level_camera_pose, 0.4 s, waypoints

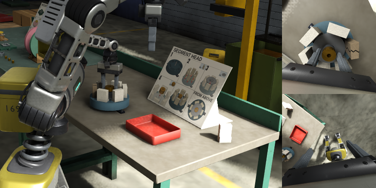R 46 312 1344, 0 100 0, -5 0 -100, 110. L -124 701 2039, 0 100 0, -94 0 33, 53. Base. Camera 798, 1 34 94, 100 -4 0
R511578586500600500495500400110 L469675760500600500406500533053 B500500500

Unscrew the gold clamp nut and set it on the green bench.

R512578586 L469675760500600500400500494030
